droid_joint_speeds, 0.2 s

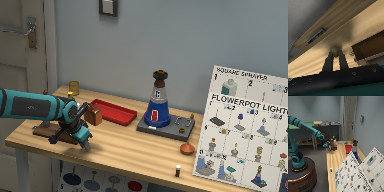R joints -1 -13 132 -8 34 14, 576 -4 23, 45 -6 -89, 13 99 0, 17. Camera -545 -969 1069, 73 47 -49, 56 -82 5

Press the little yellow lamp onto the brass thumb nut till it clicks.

[0.00, -0.03, -0.04, 0.01, 0.06, -0.01, 1.00]
